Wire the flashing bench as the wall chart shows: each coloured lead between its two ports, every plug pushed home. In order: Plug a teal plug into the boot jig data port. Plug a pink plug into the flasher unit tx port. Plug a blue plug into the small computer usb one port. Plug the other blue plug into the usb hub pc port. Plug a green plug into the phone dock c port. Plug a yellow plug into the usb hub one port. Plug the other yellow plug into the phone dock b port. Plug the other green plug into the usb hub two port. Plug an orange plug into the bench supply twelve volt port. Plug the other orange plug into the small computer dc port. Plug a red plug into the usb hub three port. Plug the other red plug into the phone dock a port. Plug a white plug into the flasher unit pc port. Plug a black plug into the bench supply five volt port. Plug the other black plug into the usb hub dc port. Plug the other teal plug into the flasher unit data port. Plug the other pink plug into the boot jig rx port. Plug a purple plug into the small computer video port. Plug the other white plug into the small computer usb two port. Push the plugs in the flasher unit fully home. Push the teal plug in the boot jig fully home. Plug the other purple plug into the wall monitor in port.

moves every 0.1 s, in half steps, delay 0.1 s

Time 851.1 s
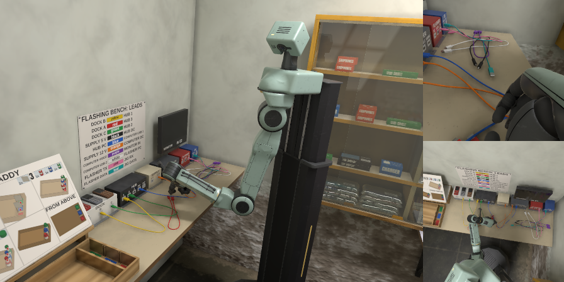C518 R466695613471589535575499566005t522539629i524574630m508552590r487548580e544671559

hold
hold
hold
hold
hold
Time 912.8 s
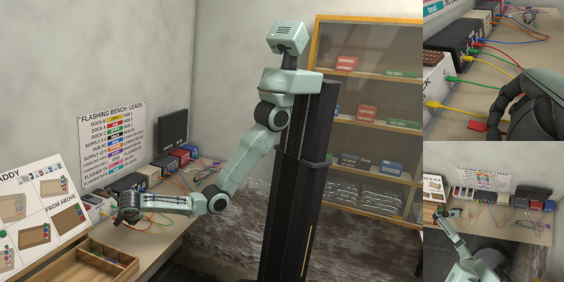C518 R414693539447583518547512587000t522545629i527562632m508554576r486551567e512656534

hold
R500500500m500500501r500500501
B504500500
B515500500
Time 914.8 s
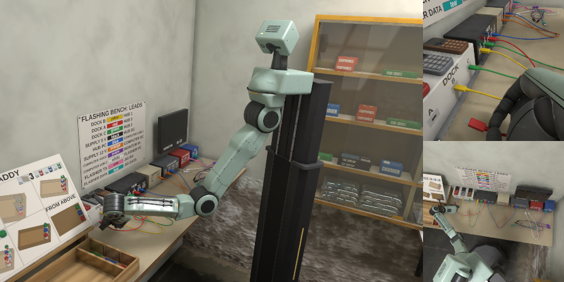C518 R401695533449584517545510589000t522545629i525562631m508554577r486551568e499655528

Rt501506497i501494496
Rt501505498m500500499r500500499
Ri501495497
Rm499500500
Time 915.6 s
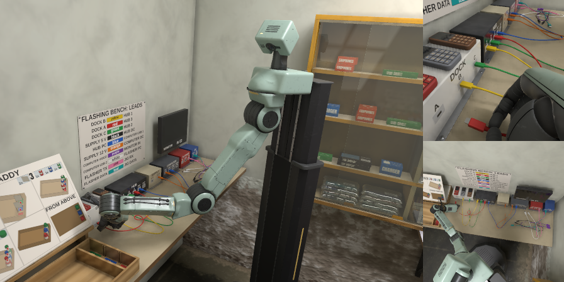C518 R399697534451586515544509589000t522545629i525562631m508554577r486551568e497653528

R451506525i501494496
R471502515t501507497i501493496m500500499r500500499
R489500505i502492495
Rt501505498i501495497
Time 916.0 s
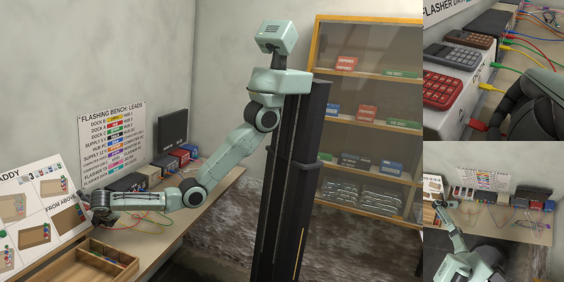C518 R390698538453587513544510589000t522545629i525562631m508554576r486551568e489648529

hold
Rm500500501
hold
hold
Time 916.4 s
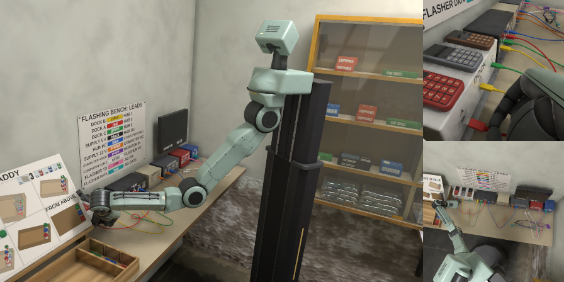C518 R390698538453587513544510589000t522545629i525562631m508554576r486551568e488647529

hold
R499500502500498500500
R491500505
R488500508
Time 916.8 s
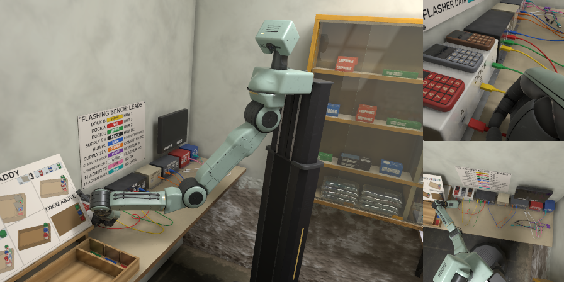C518 R390698539453587513543510590000t522545629i525562631m508554577r486551568e488647529

R491498505
Rr500500501
Rt502506497i502493496
Rt502507496i502492495m500500499r500501500
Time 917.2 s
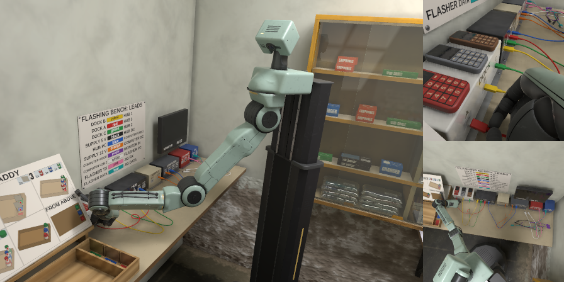C518 R389698539453587513543510590000t521545629i525562631m508554577r486551568e487646529

Rt502508496r500500499
R495492504
R493486504500502500500
R492486502t502507497
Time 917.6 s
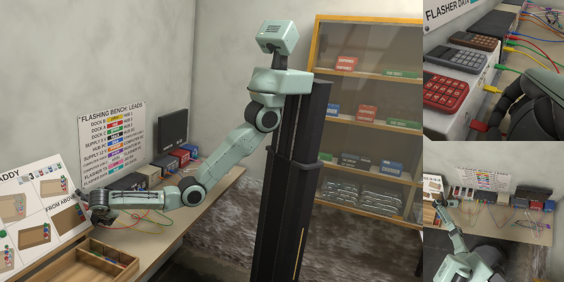C518 R389698539453588513544510589000t521545629i526562632m509554576r486552567e487646529

hold
Ri500493495
hold
Rt502506497
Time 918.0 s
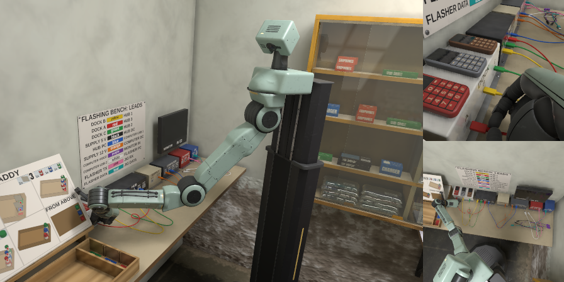C518 R389696539453587513544510589000t521545629i525562631m509554576r486551567e487646529

R502500499
R509500495
R511502495t501505497i501494496
Rt501504498i501495497
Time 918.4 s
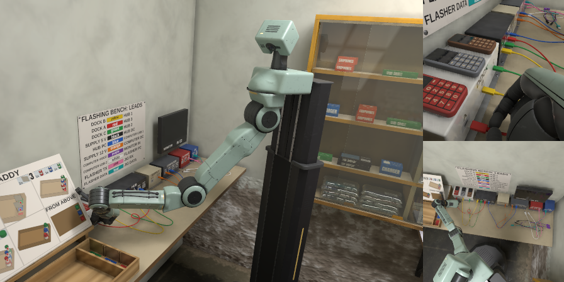C518 R390696539453587513544510589000t521545629i525562631m509554576r486551567e488647529

Rt501503499i501496498m500500502r500499502
Rm500499504r500499503
Rm500499504r500499504
Rm500500503
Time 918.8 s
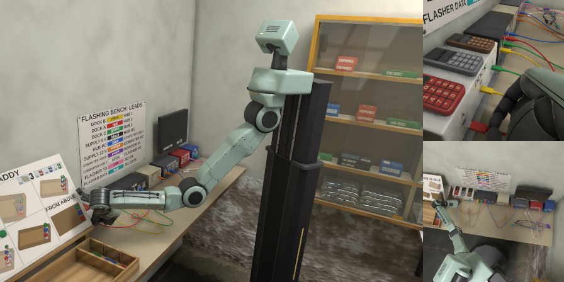C518 R390697539453587513544510589000t522544629i525562631m509553579r486550570e488647529

hold
hold
hold
hold
hold
Rm500499501r500500501
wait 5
R500506500505504509500
R498510501508508519500
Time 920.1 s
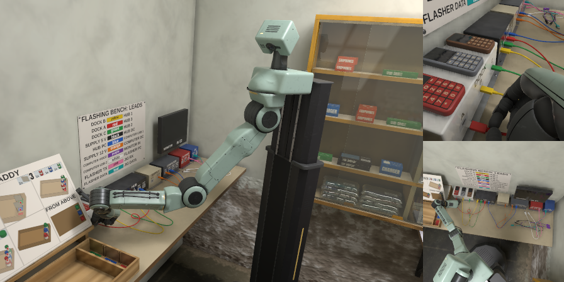C518 R390697539453587513544510589000t522544629i525562631m509552582r486550572e488647529

R498508501506504515500
R498500501502502506500
R495498504
R490500507
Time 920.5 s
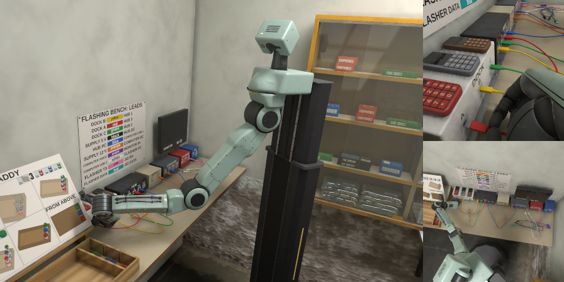C518 R389698539446582518546511588000t522544629i525562631m509552582r486550572e490649528

R491500505
R494498502
Rt501504498i501495497
Rt501505498m500501498r500500499
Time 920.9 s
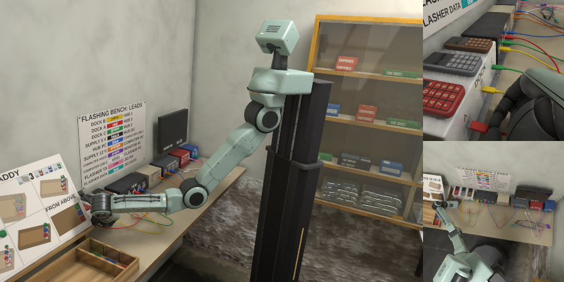C518 R388698539446582518547511588000t521544629i525562631m509552582r486550572e489648528

Ri501494497m500501497r500500497
Rt501506497i501494496r500501497
Ri501493496m500501497r500501497
Rr500501498
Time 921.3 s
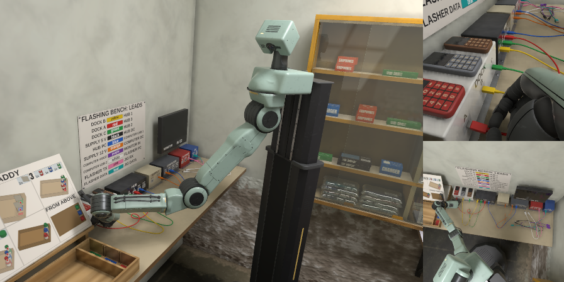C518 R388698539446582518547511588000t521544629i525562631m509553579r486550570e489648528

R494496502502500501500m500500498
R494490502506502505500
R492486502506504505500
hold
